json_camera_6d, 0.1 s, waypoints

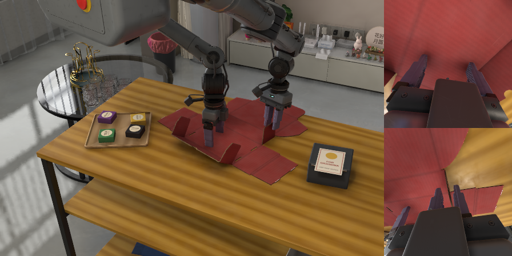R 270 -14 1596, -7 89 45, 69 37 -62, 24. L 78 28 1639, 4 84 54, -42 51 -75, 83. Base. Camera 933, -4 -84 -54
{"right": {"position": [0.270, -0.014, 1.596], "rotation": [0.723, -0.268, 0.637, 0.688, 0.370, -0.624], "gripper": 0.024}, "left": {"position": [0.078, 0.028, 1.639], "rotation": [0.907, 0.198, -0.372, -0.420, 0.509, -0.752], "gripper": 0.083}, "base": [0.000, 0.000, 0.000]}

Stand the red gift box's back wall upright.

{"right": {"position": [0.269, -0.010, 1.600], "rotation": [0.724, -0.270, 0.635, 0.687, 0.367, -0.627], "gripper": 0.020}, "left": {"position": [0.078, 0.036, 1.644], "rotation": [0.905, 0.199, -0.376, -0.423, 0.507, -0.751], "gripper": 0.084}, "base": [0.000, 0.000, 0.000]}
